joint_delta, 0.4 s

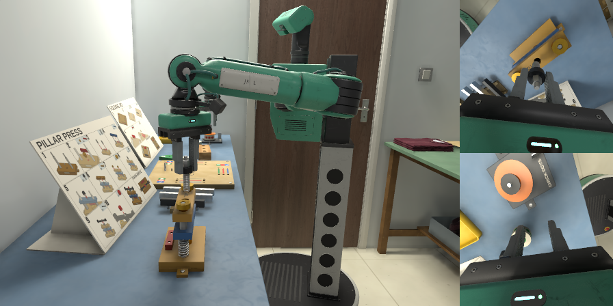R joints 86 64 -88 112 -91 90 140, 526 -336 120, -1 0 -100, -100 4 1, 40. L joints 83 113 -75 88 92 -98 122, 262 797 211, -1 1 -100, 56 83 0, 29. Torso joints 625. Base. Camera 6 1505 431, 21 -95 -24, -98 -22 2

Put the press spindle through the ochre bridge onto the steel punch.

L498500477500504529495472 B500500500
